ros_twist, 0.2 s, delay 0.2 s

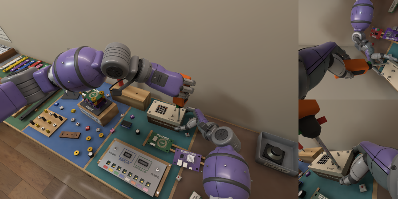R 593 -84 38, -8 80 -59, 99 11 0, 74, tips 15 5 124, 23 94 126, 6 93 126, -11 43 55. L 557 -81 249, 70 -18 -69, 21 98 -4, 36, tips 11 -25 127, 22 -75 128, 2 -76 131, -17 -76 126. Base. Camera 182 -197 630, 58 36 -74, 45 -89 -7

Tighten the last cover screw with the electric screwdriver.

right_twist: {linear: {x: 0.000, y: 0.000, z: 0.000}, angular: {x: 0.00, y: 0.00, z: 0.00}}
right_gripper: {position: 0.059}
right_thumb: {thumb_x: 0.000, thumb_y: 0.000, thumb_z: 0.000}
right_index: {index_x: 0.000, index_y: 0.000, index_z: 0.000}
right_middle: {middle_x: 0.000, middle_y: 0.000, middle_z: 0.000}
right_ring: {ring_x: 0.000, ring_y: 0.000, ring_z: 0.000}
left_twist: {linear: {x: 0.000, y: 0.000, z: 0.000}, angular: {x: 0.00, y: 0.00, z: 0.00}}
left_gripper: {position: 0.021}
left_thumb: {thumb_x: 0.000, thumb_y: 0.000, thumb_z: 0.000}
left_index: {index_x: 0.000, index_y: 0.000, index_z: 0.000}
left_middle: {middle_x: 0.000, middle_y: 0.000, middle_z: 0.000}
left_ring: {ring_x: 0.000, ring_y: 0.000, ring_z: 0.000}
cmd_vel: {linear: {x: 0.000, y: 0.000}, angular: {z: 0.00}}
